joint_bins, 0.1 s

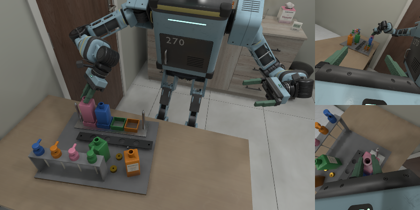R joints 71 55 -59 121 -148 102 88, 504 -342 973, 50 -38 -78, -60 -80 0, 23. L joints -4 36 36 122 -54 77 -59, 331 323 1052, 38 -92 -7, -92 -39 8, 110. Torso joints 469. Base. Camera 1041 139 1560, -70 -20 -69, -30 95 3

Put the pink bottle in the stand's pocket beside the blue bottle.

127 128 128 128 127 127 128 29 128 128 128 128 128 128 128 255 128 128 128 128
